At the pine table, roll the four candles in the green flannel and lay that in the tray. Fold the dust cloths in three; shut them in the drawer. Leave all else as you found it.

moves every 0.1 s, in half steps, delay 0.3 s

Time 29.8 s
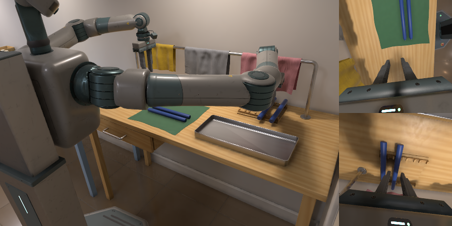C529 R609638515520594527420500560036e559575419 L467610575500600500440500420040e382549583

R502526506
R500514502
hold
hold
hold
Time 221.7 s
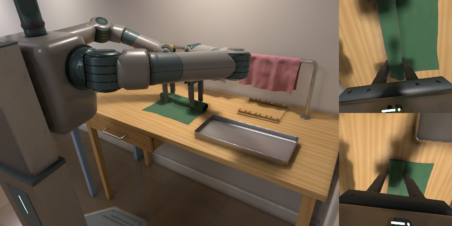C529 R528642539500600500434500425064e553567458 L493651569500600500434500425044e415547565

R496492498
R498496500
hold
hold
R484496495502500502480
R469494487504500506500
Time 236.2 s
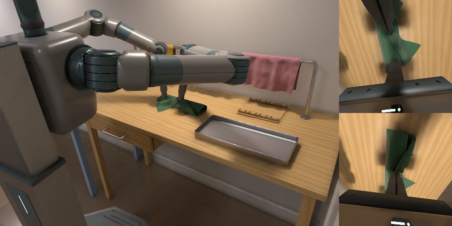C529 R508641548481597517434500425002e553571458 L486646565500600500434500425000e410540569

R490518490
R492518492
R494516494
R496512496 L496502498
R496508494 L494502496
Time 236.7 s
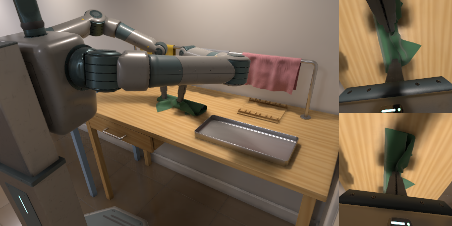C529 R507643547481597517434500425003e553572457 L486645565500600500434500425000e410540569

R494502492 L492502492
R489500488 L488502491
R485500485 L483500487
R483502483 L481500483
R483502481 L481500481
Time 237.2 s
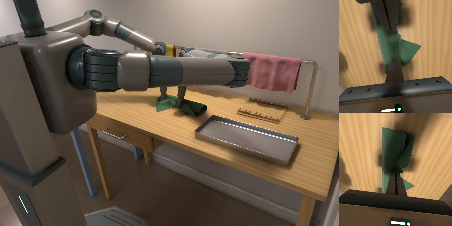C529 R507645546481597517434500425003e553573456 L486646565500600500434500425000e410539569

R481502481 L481500481
R481502481 L483498481
R481500481 L483498481
R483500483 L483498483
R487500487 L487498489500500500500
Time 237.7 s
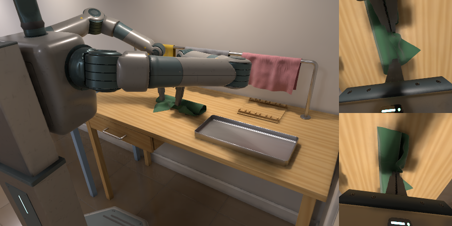C529 R504645543481597517434500425003e553573455 L483646562500600500434500425000e408538570

L492498494
hold
hold
hold
R496490498 L498492498
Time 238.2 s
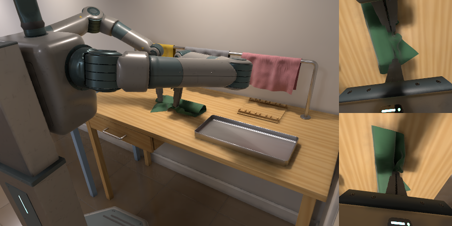C529 R501645540481597517434500425002e553574453 L481646559500600500434500425000e407536570

R494484496 L498484500
R492476492 L500474504
R490474490 L504468508
R489474488e504484498 L513464515
R489478488 L517466521
R490484490 L521472527
R488490491 L523478529e517504489
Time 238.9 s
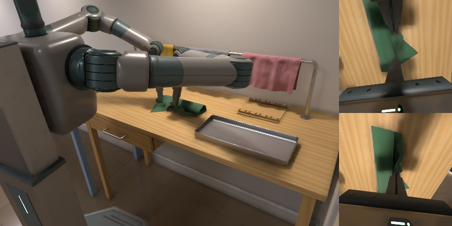C529 R500642539481597517434500425002e554572453 L481642560500600500434500425000e407534570

R488496493 L523486527e517508489
R490500492 L519492523e518514491
L511496514
R496500496
hold
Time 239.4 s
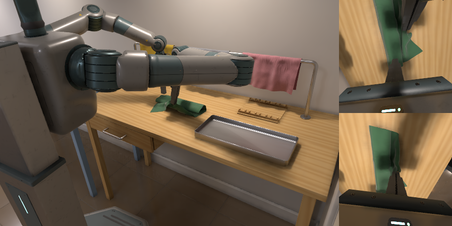C529 R499640537481597517434500425002e554570452 L486637566500600500434500425000e408534569

hold
R494496494
R490494490
R485494487
R485496485
R485498485
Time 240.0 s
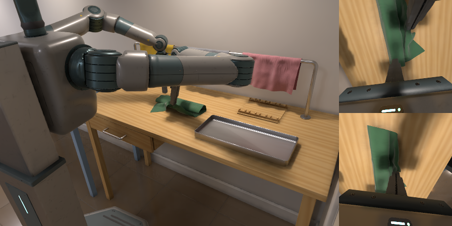C529 R498640536481597517434500425002e554571452 L488637567500600500434500425000e409535568

R485502485
R485506485
R485508485
R489506488
hold
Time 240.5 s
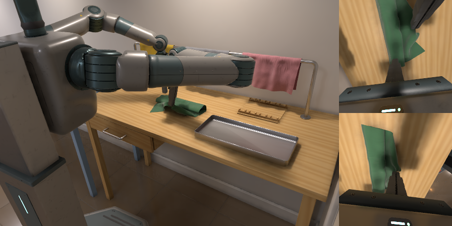C529 R495640533481597517434500425002e555571451 L488637567500600500434500425000e409535568

R496500498
hold
hold
hold
R494508494
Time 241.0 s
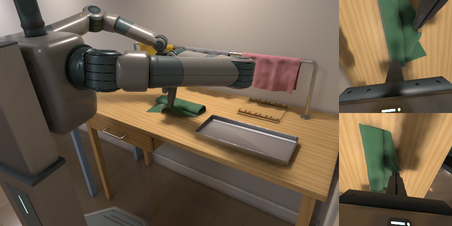C529 R494641532481597517434500425002e555572450 L488637567500600500434500425000e409535568

R490518490
R487530487
R487534487
R489534488
R490530490
R492524492
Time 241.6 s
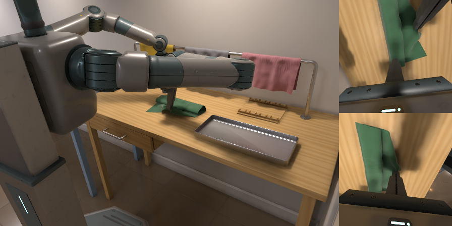C529 R493644531481597517434500425002e555573450 L488637567500600500434500425000e409535568

R494518494
hold
hold
hold
R498500498500500500538
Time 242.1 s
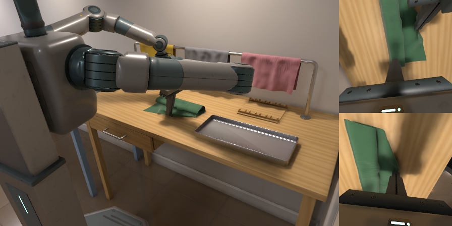C529 R492650529481597517434500425002e554577449 L488637567500600500434500425000e409535568

hold
hold
hold
R496500498
R492500494
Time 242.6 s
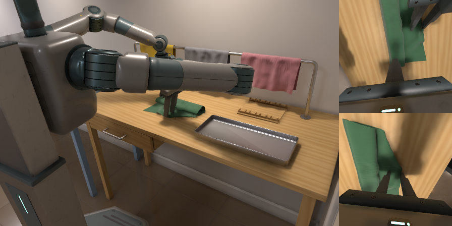C529 R492651529481597517434500425040e554577449 L488637567500600500434500425000e409535568

R487500489
R483500483
R481500479
R481500481
R483496485
R487488489
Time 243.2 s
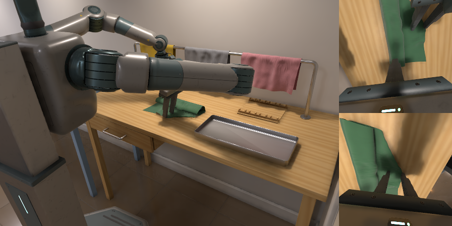C529 R491651528481597517434500425040e554577448 L488637567500600500434500425000e409535568

R494476494
R498460498
R498452502
R498460502
hold
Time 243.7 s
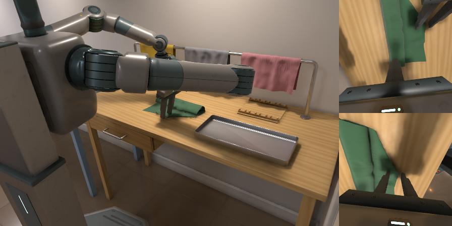C529 R488650525481597517434500425040e554577448 L488637567500600500434500425000e409535568

hold
hold
hold
R510492502498500498472e502486504 L500498498500500500512
R526484505498500496500 L504498498
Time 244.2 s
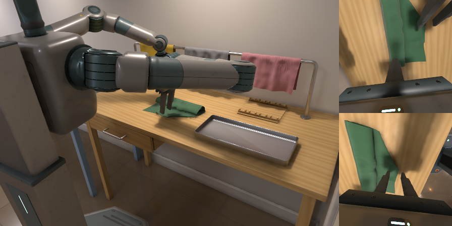C529 R488643525481597517434500425040e555574448 L488637567500600500434500425000e409535568

R547474510494500492500 L508498496
R563468511492500490500 L510498496
R573468517491500488500 L510498496
R579472520489500488500 L510498498
R579482524489500488500 L508500500
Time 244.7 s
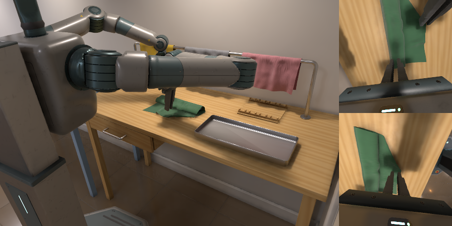C529 R493641526483597515434500425012e555571448 L489637567500600500434500425012e410535568

R581490526489500486500
R581496528489500486500 L502500504
R582498530489500484500 L502500504
R582500530489500484500 L502502504
R576506530489500486500 L502506504
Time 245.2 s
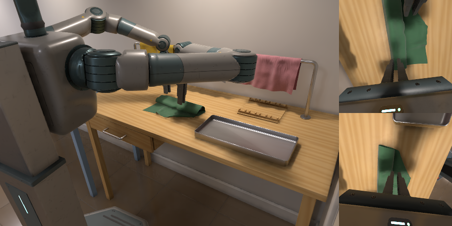C529 R510637531491599508434500425012e556566450 L491637566500600500434500425012e412536567

R557516523492500490500 L502512504
R535524516 L500518504
R514520507 L500514502
hold
hold
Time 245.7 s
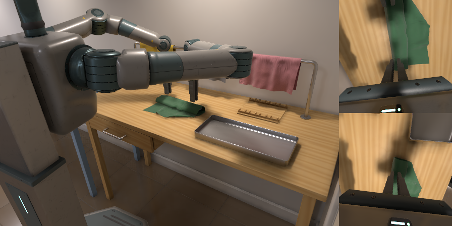C529 R526639537499600500434499425012e554565456 L492639568500600500434499425012e413538566

R498498498
hold
hold
R498502500 L496502500
R496504498 L496504498
R494504496 L494504496
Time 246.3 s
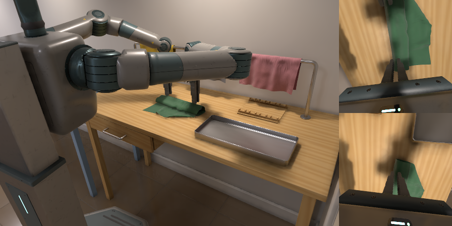C529 R527641537500600500434500425012e554566457 L492641568500600500434500425012e413539566

R490502492 L492502490
R487500487e502496496 L485500487
R483498481 L481498481
R479498477 L479498479
R477500477 L479498477
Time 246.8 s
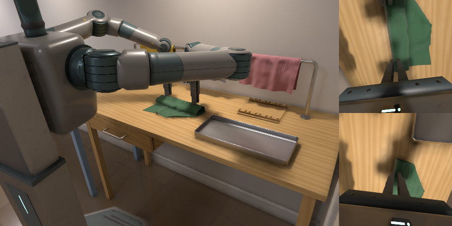C529 R527642537500600500434500425012e554566457 L492642567500600500434500425012e413540566

R477500477 L479498477
R479500477 L479498479
L483500483
R492500490
hold
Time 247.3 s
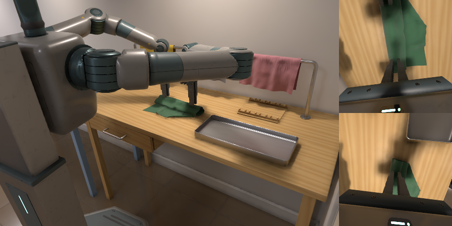C529 R523642533500600500434500425012e555565454 L488642563500600500434500425012e411537568

hold
R498500500
hold
hold
hold
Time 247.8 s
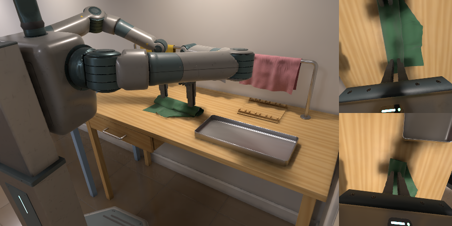C529 R521642531500600500434500425012e555566453 L487641561500600500434500425012e410536568

hold
hold
hold
hold
hold
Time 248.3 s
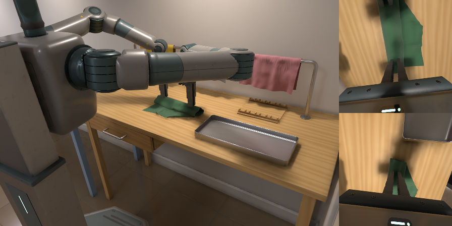C529 R521642531500600500434500425012e555566453 L487641561500600500434500425012e410536568

hold
hold
hold
hold
hold
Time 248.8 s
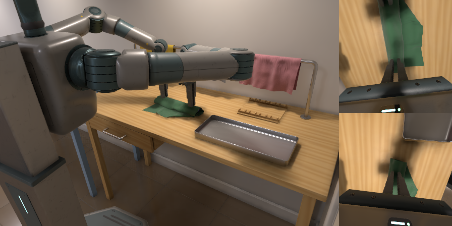C529 R521642531500600500434500425012e555566453 L487641561500600500434500425012e410536568

hold
hold
hold
hold
hold
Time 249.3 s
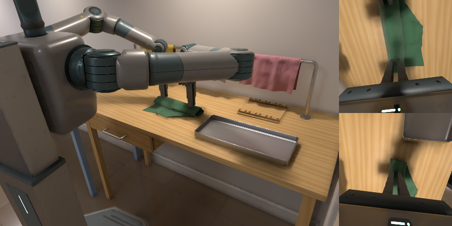C529 R521642531500600500434500425012e555566453 L487641561500600500434500425012e410536568

hold
hold
hold
hold
R492498494 L492500494
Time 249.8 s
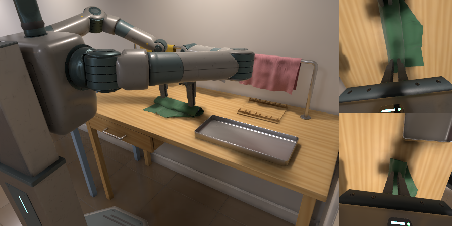C529 R521642531500600500434500425012e555566453 L487641561500600500434500425012e410536568

R487498487 L487500487
R481500481 L481500481
R479500477 L479502477
R477502477 L477502477
R477502475 L477504477
R477504475 L477504477e498492500
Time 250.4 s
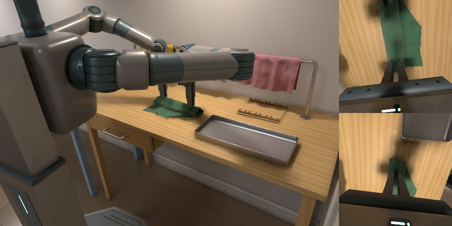C529 R520642530500600500434500425013e555566452 L485641560500600500434500425012e409535568

R479502477 L477504477
R479500477 L479500479
R481500479 L481500479
R485502485 L485500487
L492500492
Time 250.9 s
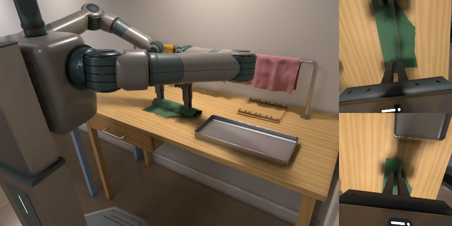C529 R516642525500600500434500425013e556566450 L481642555500600500434500425012e408532569

hold
hold
R498494498500500500503 L498492498500500500504
R498488500 L500486500
R506484510 L506482510
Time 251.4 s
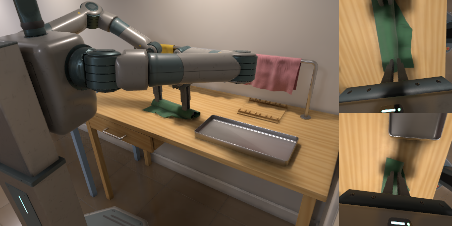C529 R514642523500600501434500425013e556567449 L479642553500600500434500425012e407531569

R513484517 L513484517
R519490525 L519490525
R519496525 L521498527
R515504519 L517506523
R509510512500500498500 L511512514
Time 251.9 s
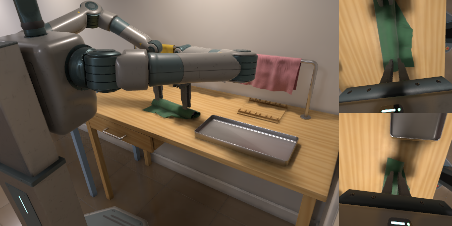C529 R515640524500600501434500425016e556566449 L480640554500600500434500425016e407530569

R502510504 L502512504
R498508498 L498508498
R494502492 L492504492
R487500487 L487500487
R483500481 L481500481
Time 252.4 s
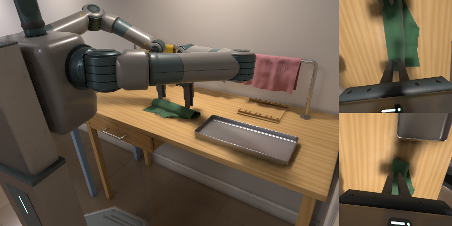C529 R518641527500600500434500425016e555566451 L484641558500600500434500425016e409534568

R479500477 L477498477
R477500475e502498494 L475498473
R475500475 L473498473
R475500473 L475498473
R475500473 L475498473e496484498
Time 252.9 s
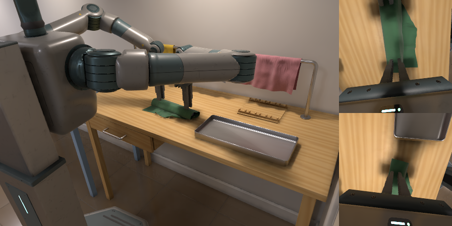C529 R516642525500600500434501425016e556567450 L481642556500600500434500425016e408532569

R475500473 L475498473e498488498
R475500473 L475498473e498488498
R477498475 L473498473
R475498475 L473498473
R475498475 L473498471
